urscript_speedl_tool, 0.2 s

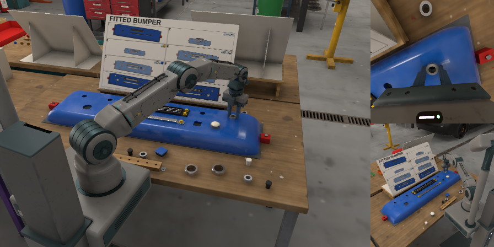R 232 810 1229, 0 100 0, 82 0 -57, 31. Base. Camera 890, 0 57 82, 100 0 0

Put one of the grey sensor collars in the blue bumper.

speedl(in_tool([0.000, 0.000, 0.000, -0.02, -0.01, 0.00]), a=5)
rq_move(149)
set_base([0.000, 0.000, 0.00])
